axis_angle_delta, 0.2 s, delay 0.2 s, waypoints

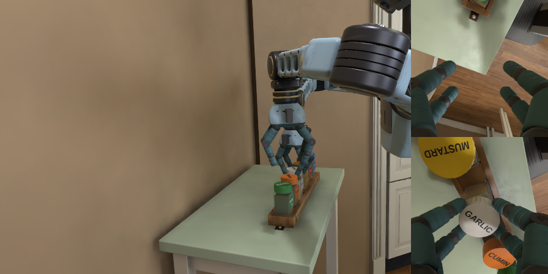R 370 -67 111, 0 0 -100, -88 47 0, 29, tips 19 -23 130, 19 22 130, -19 23 130, -19 -23 130. L 353 208 216, 0 0 -100, -96 -28 0, 55, tips 19 36 131, 19 -36 131, -19 -36 131, -19 36 131. Base. Camera 242 1046 420, 35 -92 -17, -94 -34 -7

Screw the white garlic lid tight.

right position: 0.0 0.0 -0.2; rotation: 0.00 0.00 -1.00 61.6; gripper: 1.4; thumb: -0.1 1.4 -0.4; index: 0.0 -2.1 -0.8; middle: 0.0 -2.3 -0.9; ring: 0.0 2.2 -0.8
left position: 0.0 0.0 0.0; rotation: 0.10 0.04 -0.99 0.3; thumb: 0.0 0.0 0.0; index: 0.0 0.0 0.0; middle: 0.0 0.0 0.0; ring: 0.0 0.0 0.0
base: 0.0 0.0 0.0
